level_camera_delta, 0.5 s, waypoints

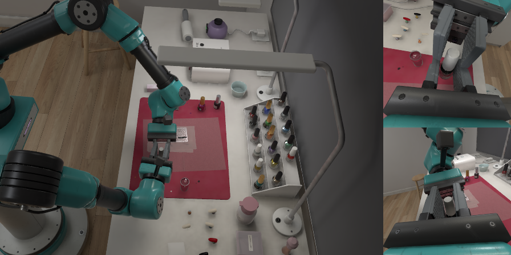R -40 966 631, 15 -7 99, 99 -1 -15, 24. L -40 1016 640, 2 38 -92, -100 0 -1, 27. Camera 1136, 5 80 60, 100 -6 0

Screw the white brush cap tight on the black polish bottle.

R504501498499430500500 L503501500500570501473
